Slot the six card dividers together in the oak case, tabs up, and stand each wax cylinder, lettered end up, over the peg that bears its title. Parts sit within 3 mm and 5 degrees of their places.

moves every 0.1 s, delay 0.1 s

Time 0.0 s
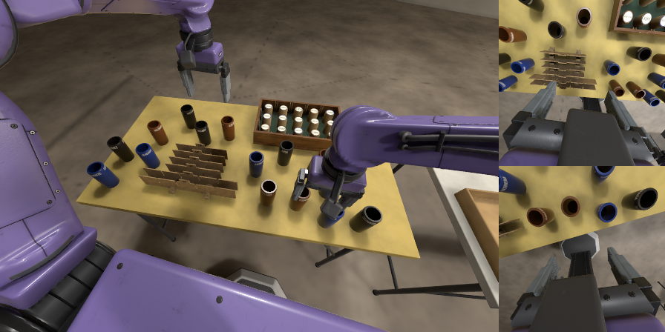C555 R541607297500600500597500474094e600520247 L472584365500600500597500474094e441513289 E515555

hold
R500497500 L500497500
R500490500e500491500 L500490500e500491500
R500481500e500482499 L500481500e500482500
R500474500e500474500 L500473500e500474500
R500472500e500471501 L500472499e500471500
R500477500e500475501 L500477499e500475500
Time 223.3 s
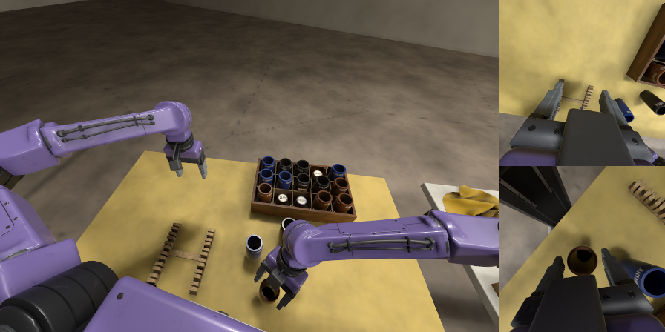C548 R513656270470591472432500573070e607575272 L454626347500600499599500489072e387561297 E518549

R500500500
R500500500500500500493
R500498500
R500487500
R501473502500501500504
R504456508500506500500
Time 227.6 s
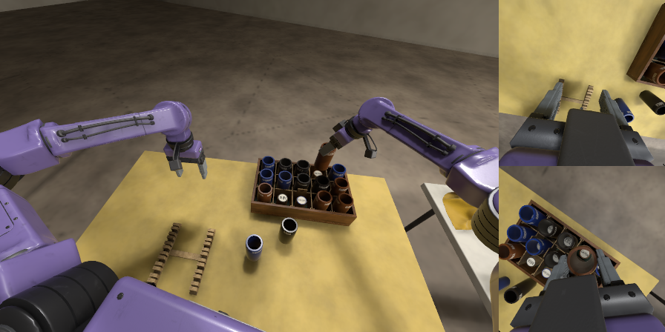C548 R573629378476591533580500559053e597566277 L454626347500600499599500489072e387561297 E518549

R500548499
R500547499
R500543499
R500538500
R500531500
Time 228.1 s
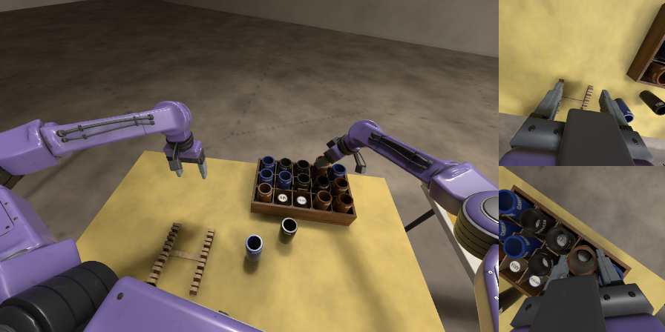C548 R573646377476591533580500559053e596574279 L454626347500600499599500489072e387561297 E518549

R500524500
R500515500
hold
hold
hold
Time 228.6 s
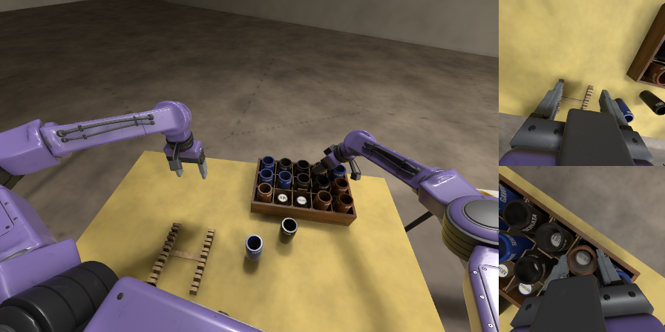C548 R573653378476591533580500559053e595578280 L454626347500600499599500489072e387561297 E518549

hold
R500501499499500501519
hold
R500500500
R500499500500500500500
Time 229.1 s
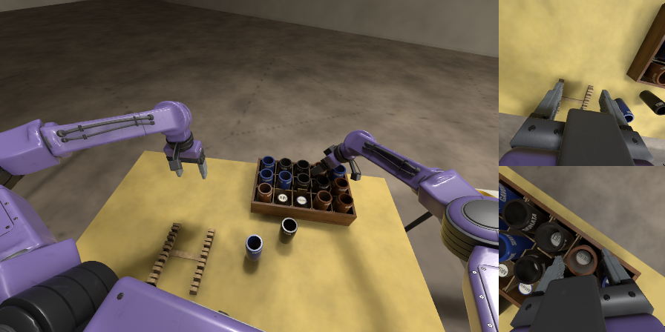C548 R573653377475591532580501559072e595578280 L454626347500600499599500489072e387561297 E518549

R500497500
R500488500e504496498
R499476498
R490466490
R480462478499500499500
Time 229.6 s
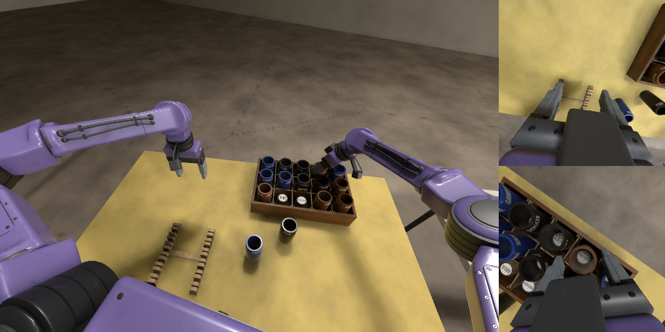C548 R572648377476591532581500559072e596575279 L454626347500600499599500489072e387561297 E518549

R468470464
R458479454498500499500e518460481
R453490448497500499500e513463482
R451496445497500499500e507466485
R450499444497500499500e500467489
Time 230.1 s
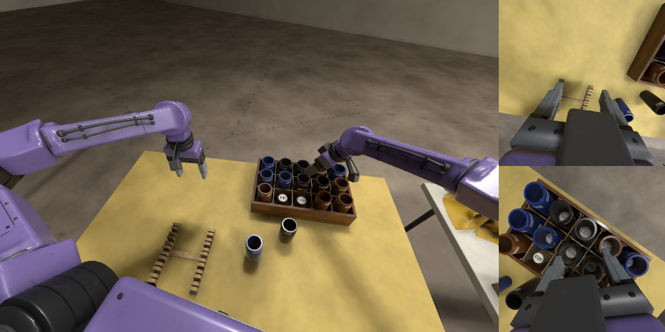C548 R558639362477592531581500559072e602560272 L454626347500600499599500489072e387561297 E518549

R449501443497500498500e494468492
R448502443497500498500
R449503443496500498500
R449504443
R450504443496500499500e474471501
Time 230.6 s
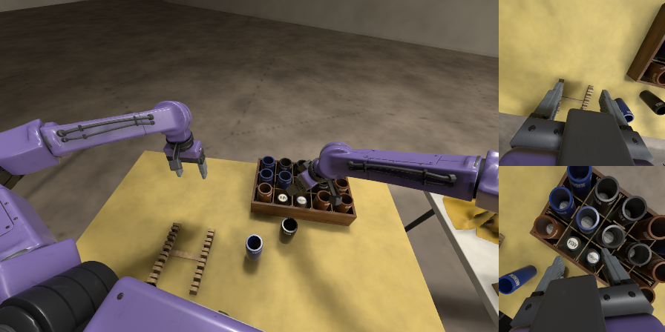C548 R538640341480594528581500559072e598547270 L454626347500600499599500489072e387561297 E518549

R450504443497500498500e470472502
R450504444497500498500
R450505444497500498500
R450506444497500499500
R451507445497500499500e453479502
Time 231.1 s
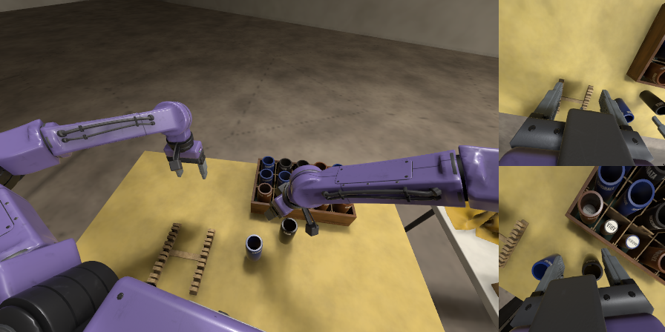C548 R519642319482595525581500558072e584536271 L454626347500600499599500489072e387561297 E518549

R453509447497499499500e452483502
R460513455e455489503
R470515465498500499500e461494503
R481512478
R490507488499500500500
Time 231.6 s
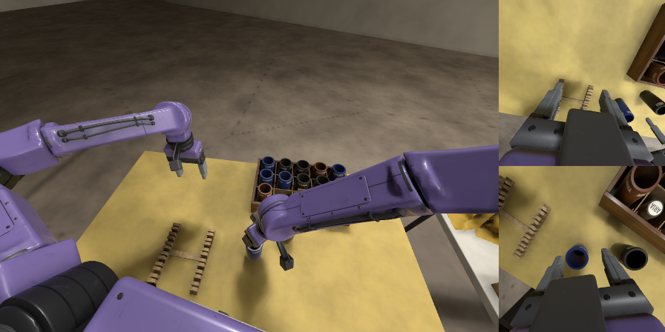C548 R505646303483596522581500558072e568532272 L454626347500600499599500489072e388561297 E518549

hold
hold
hold
hold
hold
R501507499
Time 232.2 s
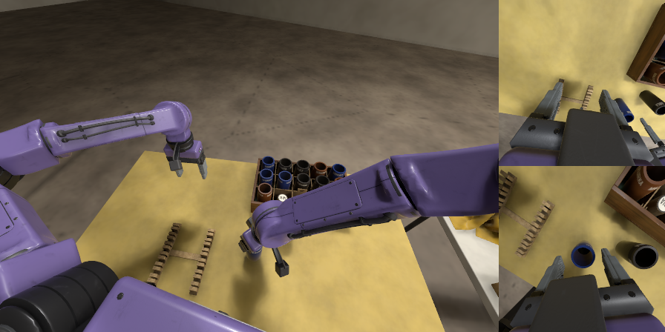C548 R503647302483596522581501559072e566532272 L454626347500600499599500489072e387561297 E518549

R501514498500500499500
R501520497
R501522498
R500521499
R500518499
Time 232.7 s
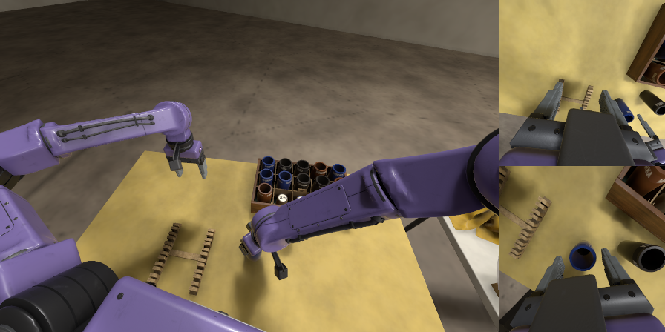C548 R504653301484596522581500559072e562534274 L454626347500600499599500489072e388561297 E518549

R500512500
hold
hold
hold
hold
R500500500500500500477
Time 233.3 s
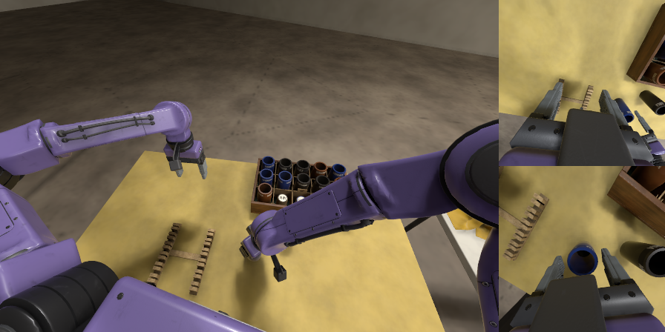C548 R504656302484596522581500559072e559535275 L454626347500600499599500489072e387561297 E518549

hold
hold
R500500499500500500493
R501498500
R501487500
R501472501501500500504e520488491
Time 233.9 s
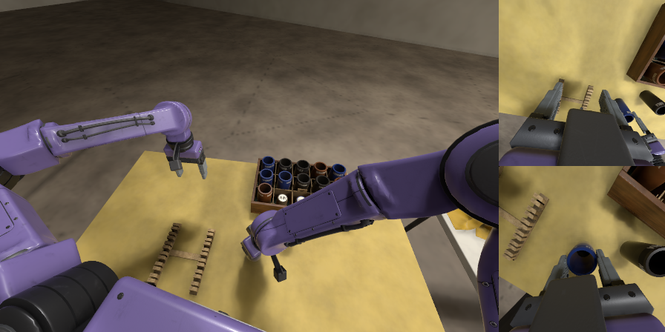C548 R504655301484596522581500559053e560535274 L454626347500600499599500489072e388561297 E518549

R505453504e535483484
R510439508
R519434516
R528436525
R537445534499499500500e560503481
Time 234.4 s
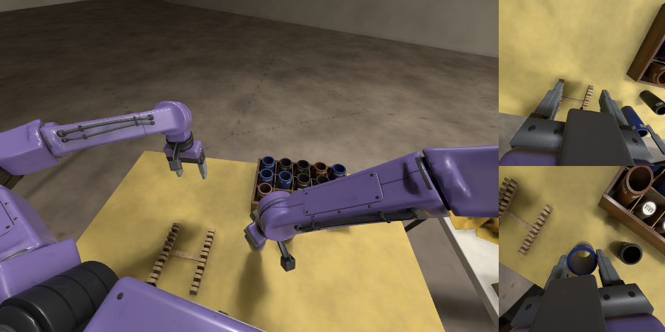C548 R508635306484596523581499559053e576528267 L454626347500600499599500489072e387561297 E518549

R545455542e556511485
R551468548e551518490
R556479552e543521494
R558487554e536523497
R559493554e530525500
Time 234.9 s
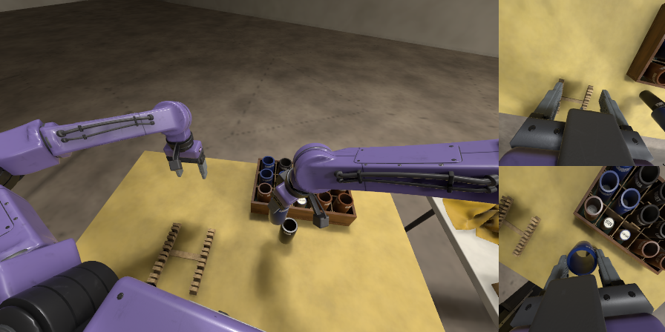C548 R526622323483596522580500559053e595534263 L454626347500600499599500489072e387561297 E518549

R559497554e524526503
R557501553e519526505
R550506545
R539510535
R525510522
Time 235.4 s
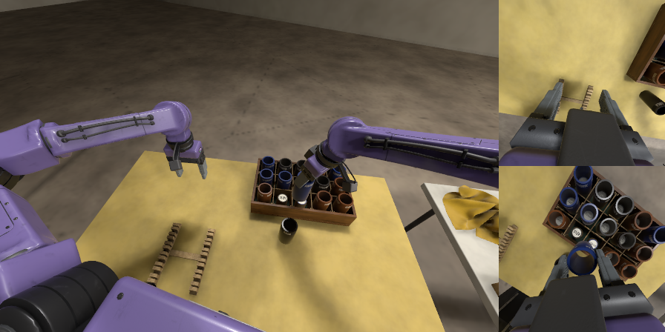C548 R546623342483596522580501559053e602544265 L454626347500600499599500489072e387561297 E518549

hold
hold
hold
hold
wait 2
R500511500
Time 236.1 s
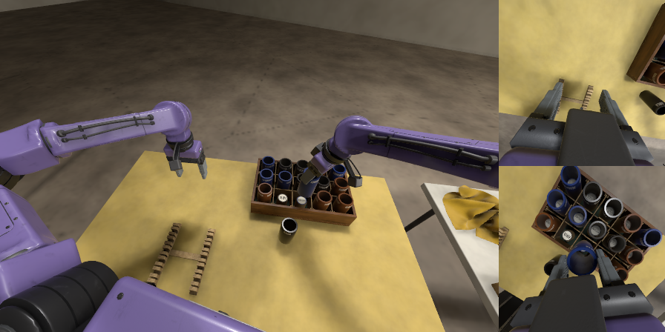C548 R550624345484596522581500559053e602545266 L454626347500600499599500489072e387561297 E518549

R500523500
R500537499
R501545500e500520511
R501548499e500522512
R500547499
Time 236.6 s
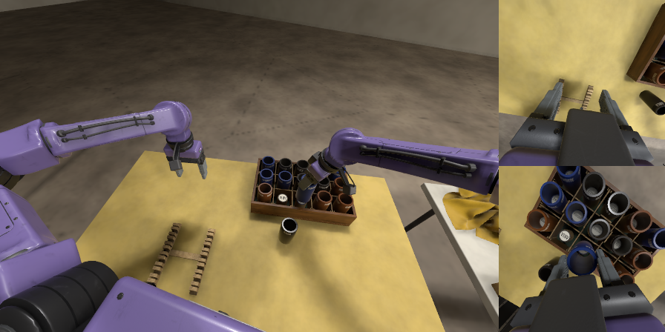C548 R550635345484596522581500559053e602549268 L454626347500600499599500489072e387561297 E518549

R500543499
R500539499
R500531499
R500524500
R500515500
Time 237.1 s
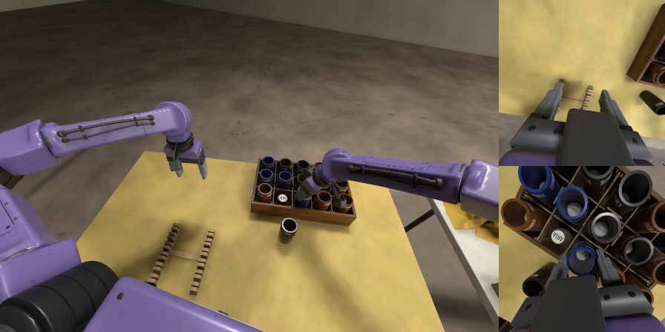C548 R550651345484596522581500559053e601556272 L454626347500600499599500489072e387561297 E518549

hold
hold
hold
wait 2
R500501500500500500519
hold
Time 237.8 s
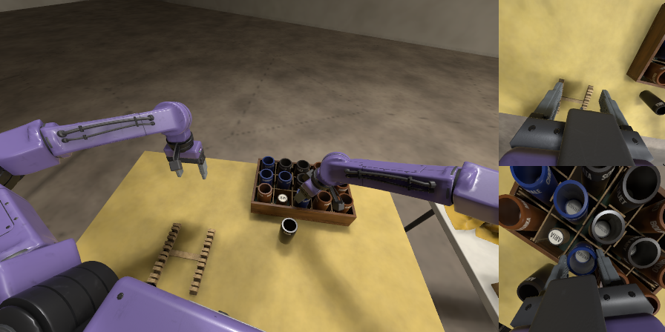C548 R550653345484596522581500559053e600558273 L454626347500600499599500489072e387561297 E518549

hold
hold
R500493499 L503495499
R500482499e504494495 L508486497501500500500
R505469495499501500500 L521484492502500500500
R514458487498503499500 L539489484503501500500
